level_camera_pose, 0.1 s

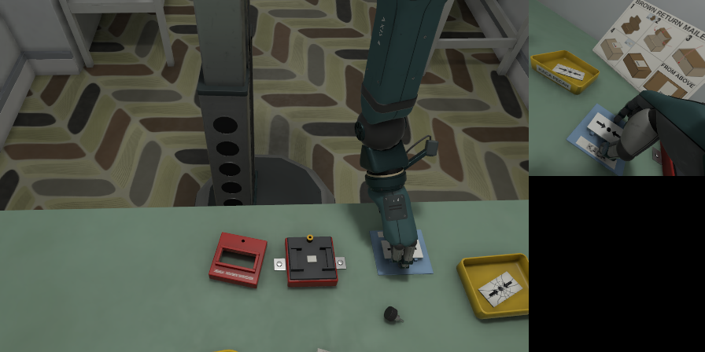R 248 682 348, 20 98 0, 3 -1 -100, 28, tips 16 17 125, 15 77 126, 6 43 74. Base. Camera 701, 0 80 60, 100 -1 0
R562671337520598500503499400028t500500500i500500500m500500500 B500500500

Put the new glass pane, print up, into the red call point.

R562671337520598500502499400027t499501500
